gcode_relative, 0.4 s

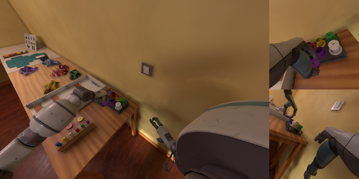R 278 -308 73, 57 -10 -82, 80 -14 58, 119, tips 21 -14 152, 30 130 154, 6 130 154. L 679 -69 109, -1 0 -100, -60 80 0, 36, tips 22 -29 153, 34 -84 154, 8 -86 154. Camera 134 -42 742, 61 -37 -70, -52 -85 0

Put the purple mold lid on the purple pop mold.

T2 G91 G1 X14.5 Y-31.3 Z15.8 A-0.2 B-0.2 C15.5 S21.3
